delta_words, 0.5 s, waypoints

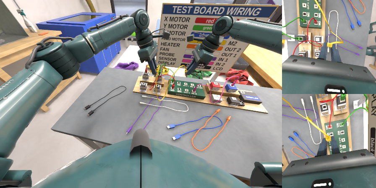R 248 291 434, -29 96 3, 18 2 98, 15. L 68 272 411, 37 92 -15, -39 0 -92, 15. Base. Head 0 47. Camera 467, 0 73 68, 100 0 0

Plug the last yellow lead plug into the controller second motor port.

R right 14 down 73 away 64 tipaway 5 cw 2 tipleft 22 close 15 L right 28 down 80 away 48 tipnear 2 ccw 9 tipright 8 close 15 B500500500 E501500
